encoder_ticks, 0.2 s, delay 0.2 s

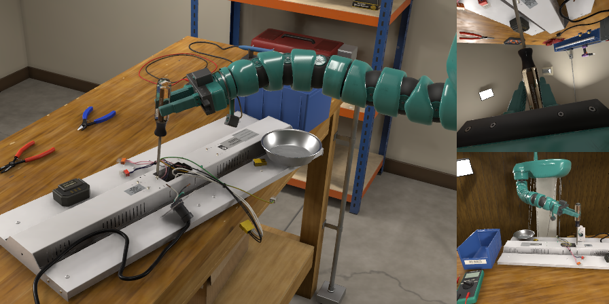R joints -42 28 -3 3 64 -16 -70, 563 582 226, -3 97 -24, -100 -4 -4, 25. Torso joints 702. Camera -633 849 808, 82 -28 -49, -31 -95 3
1574,2369,2010,2080,2775,1868,1249,25,702

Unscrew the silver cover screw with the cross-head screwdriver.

1567,2373,2015,2074,2783,1865,1226,0,702
